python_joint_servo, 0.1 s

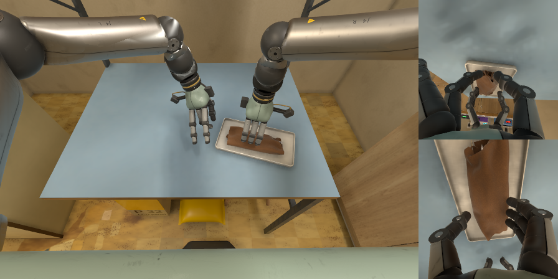R joints 107 29 -116 100 -70 15 -3, 524 -155 55, -6 1 -100, -95 30 6, 66, tips 0 -43 145, 23 41 147, 0 41 147, -23 41 147. L joints 100 18 -110 81 -57 30 -37, 558 -12 69, -17 -38 -91, 95 -29 -6, 19, tips 0 19 145, 23 -103 129, 0 -17 147, -23 -102 129. Torso joints 680. Base. Camera 128 -1 575, 57 -1 -82, -1 -100 0
right.servo_j([1.868, 0.508, -2.031, 1.742, -1.228, 0.256, -0.057])
right.gripper.move(0.066)
right.move_thumb(0.000, -0.043, 0.145)
right.move_index(0.023, 0.041, 0.147)
right.move_middle(0.000, 0.041, 0.147)
right.move_ring(-0.023, 0.041, 0.147)
left.servo_j([1.739, 0.308, -1.912, 1.412, -1.000, 0.522, -0.641])
left.gripper.move(0.019)
left.move_thumb(0.000, 0.019, 0.145)
left.move_index(0.023, -0.103, 0.129)
left.move_middle(0.000, -0.017, 0.147)
left.move_ring(-0.023, -0.102, 0.129)
torso.move(0.680)
base.move(0.000, 0.000, 0.000)

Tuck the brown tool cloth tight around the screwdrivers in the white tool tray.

right.servo_j([1.867, 0.510, -2.032, 1.742, -1.227, 0.254, -0.060])
right.move_thumb(0.000, -0.042, 0.145)
right.move_index(0.023, 0.041, 0.146)
right.move_middle(0.000, 0.041, 0.146)
right.move_ring(-0.023, 0.040, 0.147)
left.move_index(0.023, -0.102, 0.130)
left.move_middle(0.000, -0.018, 0.147)
